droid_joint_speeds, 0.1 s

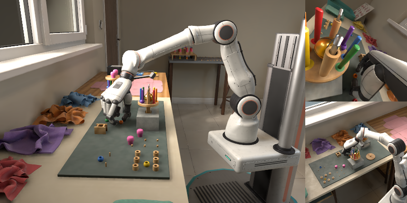R joints 13 17 97 23 61 -96, 658 -16 12, 0 0 -100, 71 70 0, 13, tips 24 42 155, 25 91 156, 8 62 105, -14 57 94, -31 55 85. Torso joints 244. Base. Camera 745 937 410, -23 -93 -30, -97 23 1

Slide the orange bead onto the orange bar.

[0.00, 0.00, 0.00, 0.00, 0.00, 0.00, 0.96, 0.000, 0.014, 0.000, 0.000, -0.010, 0.000, 0.000, 0.000, 0.000, 0.000, 0.000, 0.000, 0.000, 0.000, 0.000, 0.000, 0.000, 0.000, 0.00]
